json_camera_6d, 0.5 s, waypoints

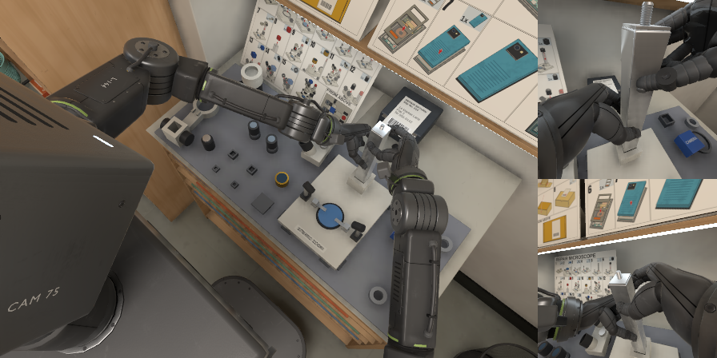R 213 -76 732, -48 -33 81, 71 -68 15, 23, tips 13 27 104, 19 63 105, 6 62 105, -9 36 47, -18 35 43. L 224 -46 816, 52 74 43, -70 66 -29, 22, tips 12 -18 105, 17 -52 105, 5 -52 105, -8 -36 47, -18 -35 43. Base. Camera 883, -5 -42 -91
{"right": {"position": [0.213, -0.076, 0.732], "rotation": [-0.505, -0.653, -0.565, 0.715, -0.683, 0.151], "gripper": 0.023, "thumb": [0.013, 0.027, 0.104], "index": [0.019, 0.063, 0.105], "middle": [0.006, 0.062, 0.105], "ring": [-0.009, 0.036, 0.047], "little": [-0.018, 0.035, 0.043]}, "left": {"position": [0.224, -0.046, 0.816], "rotation": [0.493, 0.152, -0.856, -0.698, 0.656, -0.286], "gripper": 0.022, "thumb": [0.012, -0.018, 0.105], "index": [0.017, -0.052, 0.105], "middle": [0.005, -0.052, 0.105], "ring": [-0.008, -0.036, 0.047], "little": [-0.018, -0.035, 0.043]}, "base": [0.000, 0.000, 0.000]}

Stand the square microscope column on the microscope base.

{"right": {"position": [0.213, -0.077, 0.734], "rotation": [-0.506, -0.652, -0.565, 0.714, -0.684, 0.149], "gripper": 0.009, "thumb": [0.015, 0.045, 0.097], "index": [0.018, 0.053, 0.103], "middle": [0.005, 0.053, 0.102], "ring": [-0.009, 0.036, 0.046], "little": [-0.018, 0.034, 0.043]}, "left": {"position": [0.223, -0.046, 0.818], "rotation": [0.493, 0.152, -0.856, -0.698, 0.656, -0.286], "gripper": 0.007, "thumb": [0.016, -0.056, 0.089], "index": [0.017, -0.035, 0.098], "middle": [0.004, -0.036, 0.097], "ring": [-0.008, -0.036, 0.046], "little": [-0.018, -0.035, 0.043]}, "base": [0.000, 0.000, 0.000]}
